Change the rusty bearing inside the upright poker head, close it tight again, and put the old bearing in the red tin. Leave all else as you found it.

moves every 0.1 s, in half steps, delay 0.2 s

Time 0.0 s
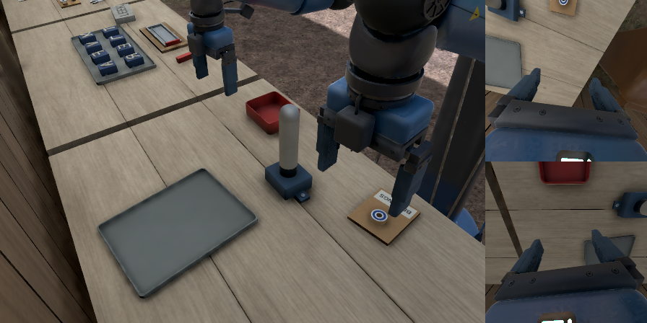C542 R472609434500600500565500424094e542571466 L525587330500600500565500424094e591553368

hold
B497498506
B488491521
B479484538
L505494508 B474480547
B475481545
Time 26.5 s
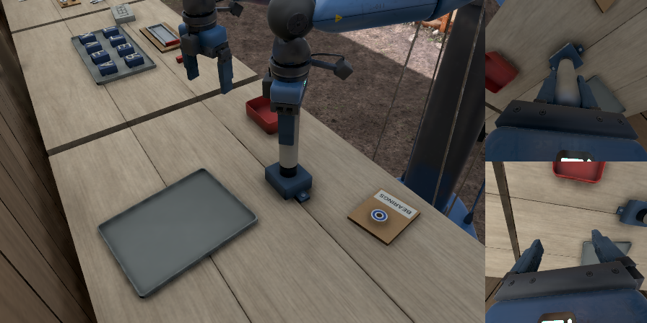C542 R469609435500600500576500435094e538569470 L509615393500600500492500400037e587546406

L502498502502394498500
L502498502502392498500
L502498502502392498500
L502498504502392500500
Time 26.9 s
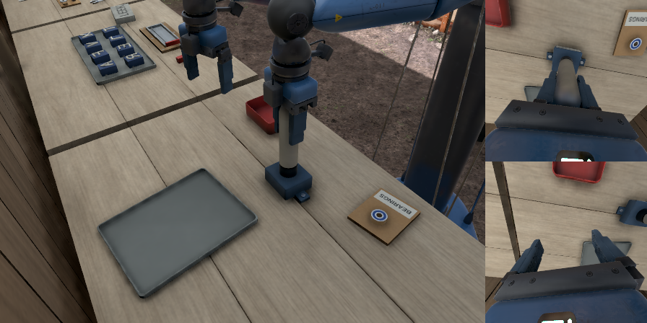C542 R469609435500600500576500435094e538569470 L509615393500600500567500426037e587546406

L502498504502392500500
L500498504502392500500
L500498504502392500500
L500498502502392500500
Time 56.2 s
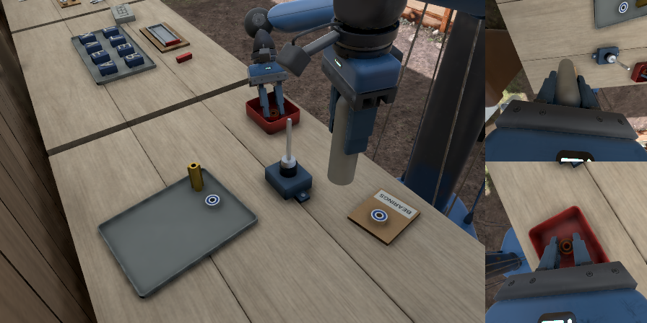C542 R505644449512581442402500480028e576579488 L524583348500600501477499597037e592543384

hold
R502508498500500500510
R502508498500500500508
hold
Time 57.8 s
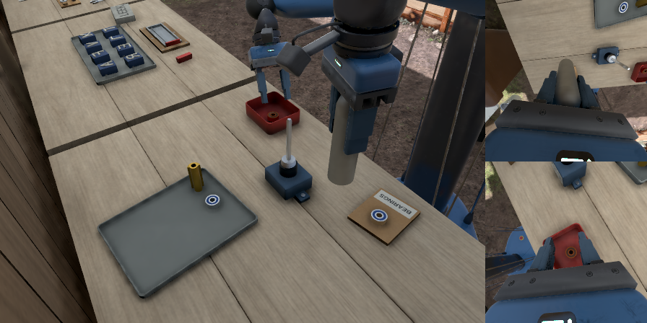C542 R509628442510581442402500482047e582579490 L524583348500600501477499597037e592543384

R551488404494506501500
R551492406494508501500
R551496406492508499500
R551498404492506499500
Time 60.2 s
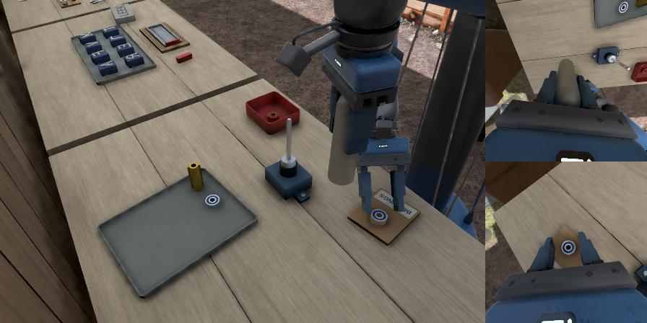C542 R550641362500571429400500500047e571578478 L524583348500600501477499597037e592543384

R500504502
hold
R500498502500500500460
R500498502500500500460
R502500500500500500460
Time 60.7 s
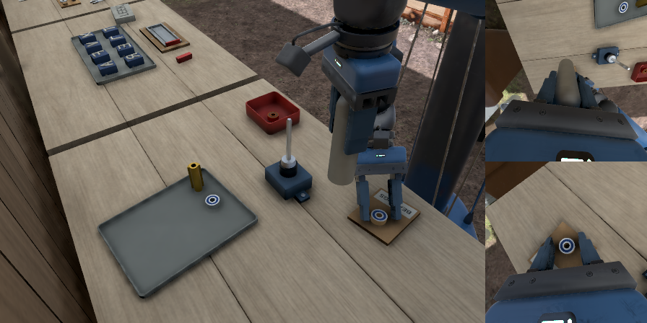C542 R549644362500571429400500500047e571578477 L524583348500600501477499597037e592543384

R502500500
R500498500500500500462
R500498502
hold
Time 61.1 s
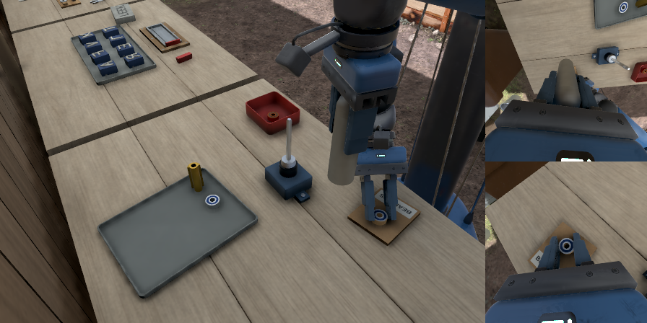C542 R549644362500571429400500500028e571578477 L524583348500600501477499597037e592543384

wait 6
R500472500
R498444502
R493424507
R483410514500502500500
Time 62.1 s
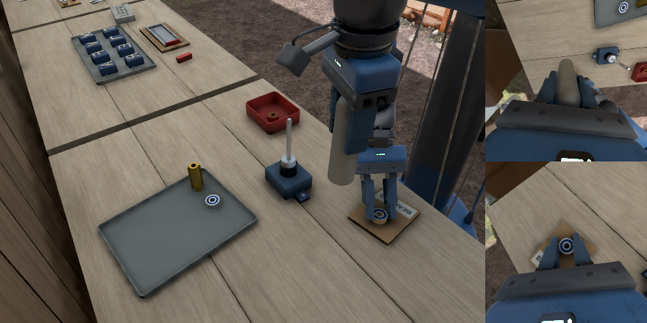C542 R549642362500571429400500500028e571578477 L524583348500600501477499597037e592543384

R472406521500506500500
R464410526500508500500
R455418531500508500500
R446426538500510500500
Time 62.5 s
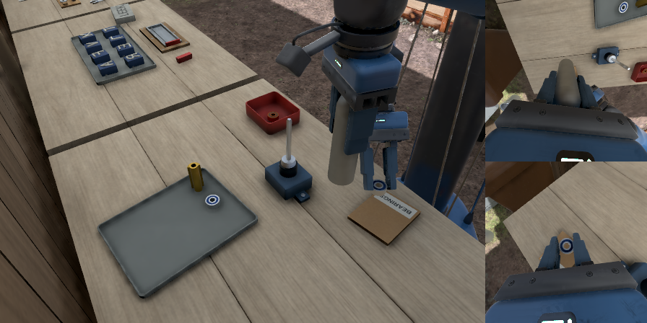C542 R544621365498571429400500503028e572579483 L524583348500600501477499597037e592543384

R438432543500510500500
R434438545500512502500
R429448550500514502500
R425460552500514500500
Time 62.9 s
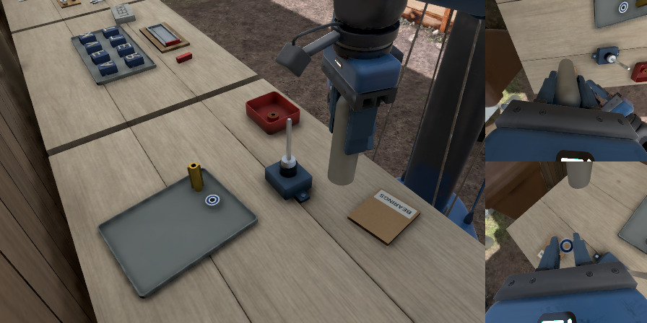C542 R534606373494571430400500509028e573579485 L524583348500600501477499597037e592543384

R421476554500514500500
R423490552500514500500
R442508540500510500500
R464522526500506500500
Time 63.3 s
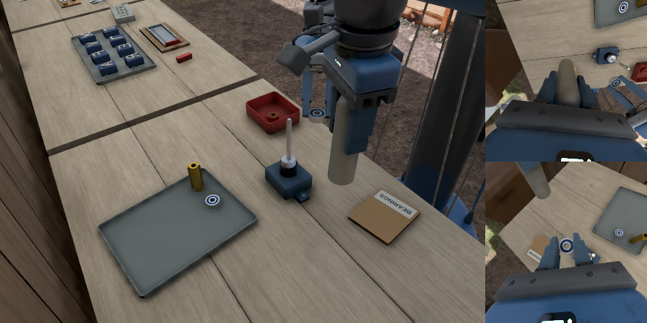C542 R515597386485571431402500521028e572579486 L524583348500600501477499597037e592543384

R485518514
R496506504
hold
hold
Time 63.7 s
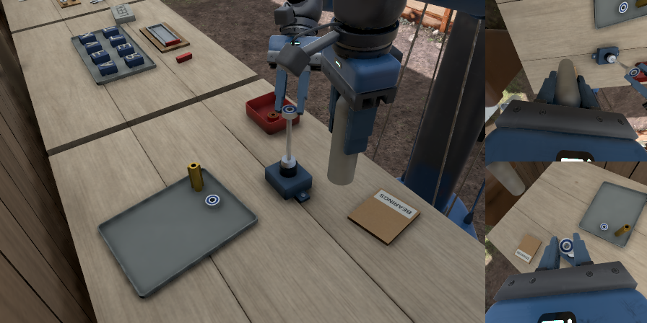C542 R508601391483571432403501525028e573579486 L524583348500600501477499597037e592543384

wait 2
R502502502
R502508502
R502516502
R500520502
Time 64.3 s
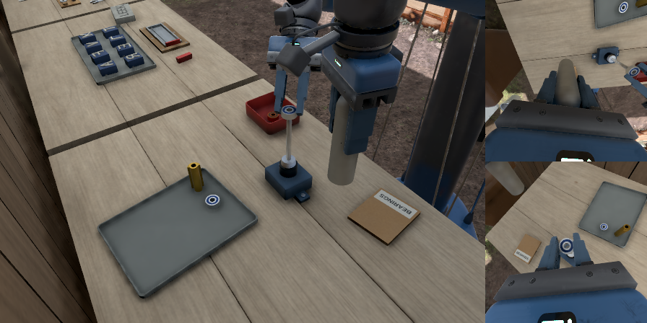C542 R508601391483571432403500525028e573579487 L524583348500600501477499597037e592543384

R500522502
R500522502
R502520502
hold
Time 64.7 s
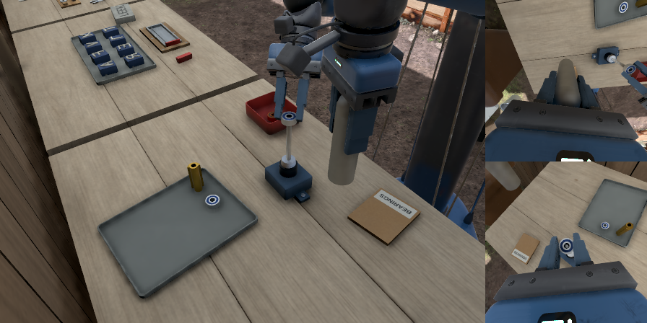C542 R508605390483570431403500525028e573579487 L524583348500600501477499597037e592543384

hold
hold
R502510502
R502502502504500500510
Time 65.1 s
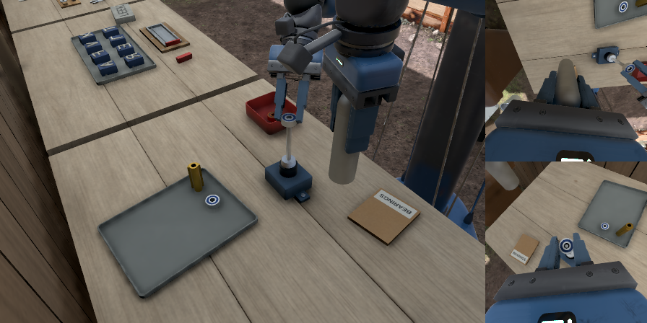C542 R508605391482569430403500525028e574579487 L524583349500600501477499597037e592543384

R502502502502500500509
hold
hold
hold
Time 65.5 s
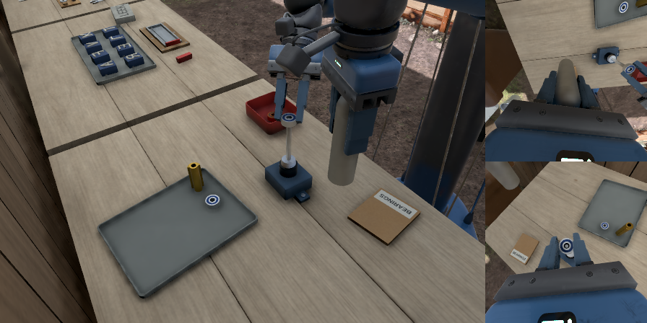C542 R508605391482570431403500525028e574579488 L524583348500600501477499597037e592543384

hold
R500496502
R500482502
R502470502
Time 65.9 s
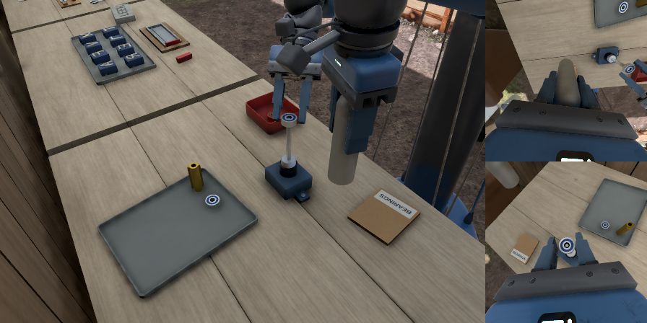C542 R508605391482570431403500525037e574579488 L524583348500600501477499597037e592543384

R502476500
hold
hold
R500500502500500500480
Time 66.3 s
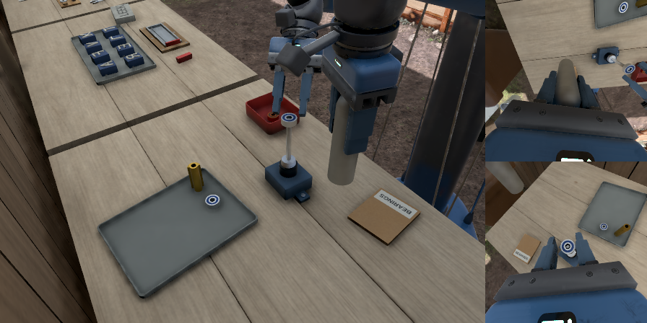C542 R509601391482570431403500525037e573579487 L524583348500600501477499597037e592543384

hold
hold
hold
hold
hold
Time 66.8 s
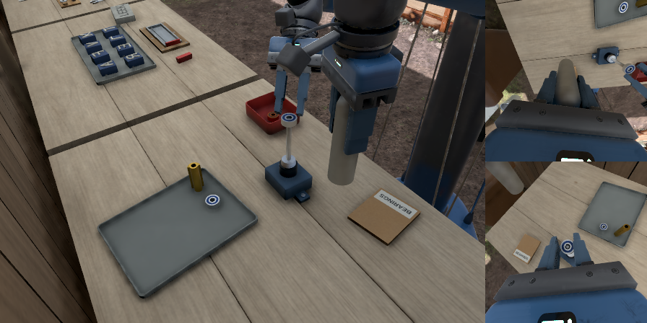C542 R508601391482571431403500525017e573579487 L524583348500600501477499597037e592543384

R502500500
R502514500
R500530502
R500550502
R502576504
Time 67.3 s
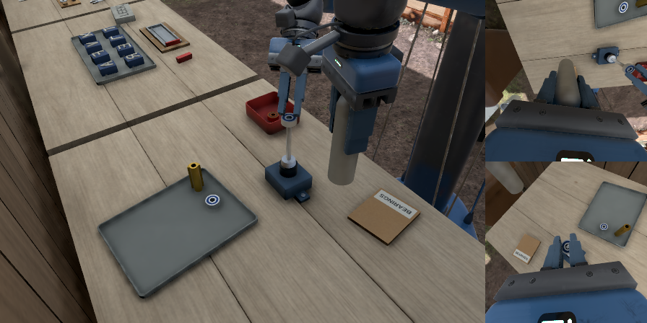C542 R508602391482570431403500525017e573579487 L524583348500600501477499597037e592543384

R503588506
R503594506
R500592504
R503588506
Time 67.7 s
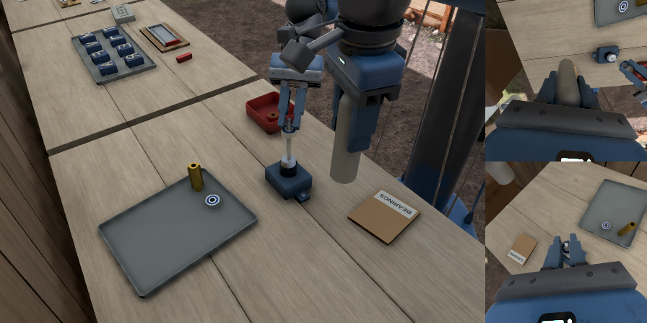C542 R508612390481568429403499525017e575579489 L525582349500600501477499597037e593543384

R505578508
R505568506
R502550504
hold
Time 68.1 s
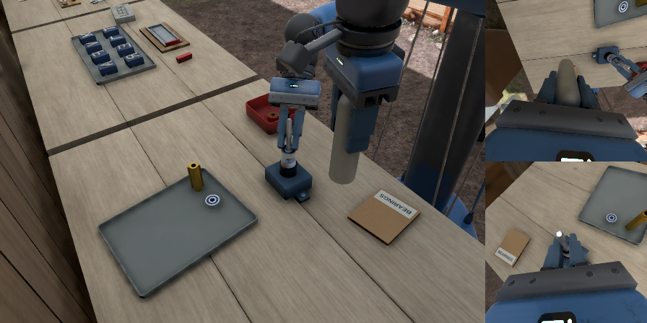C542 R508624390481568429403499525017e575579488 L524583349500600501477499597037e592543384

R505532506
hold
R504528504508500497530
R504504504
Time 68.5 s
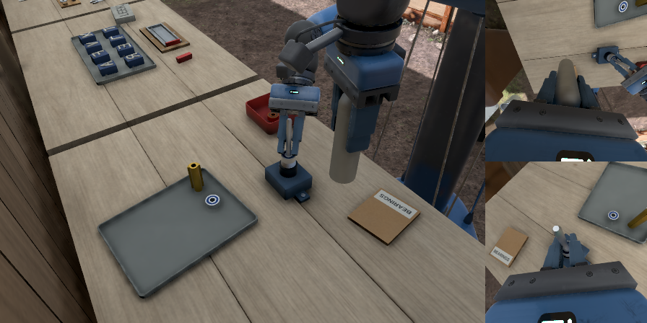C542 R508625390481568429403499525017e575579488 L524582349500600501477499597037e592543384

R502476504
R498434500
R500404500
R504400502
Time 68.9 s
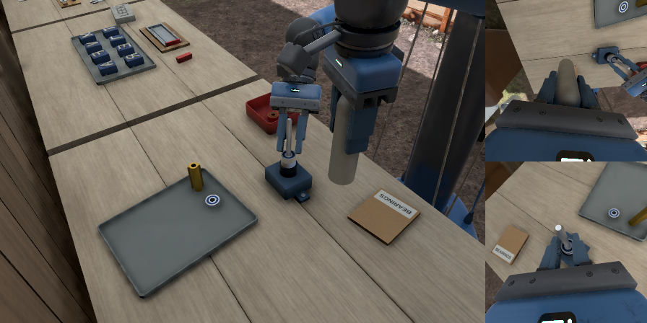C542 R509623391482570431403500525032e575579489 L524583348500600501477499597037e592544384

R498410502
R470436501502508498500
R436462501502516498500
R411488499502522500500
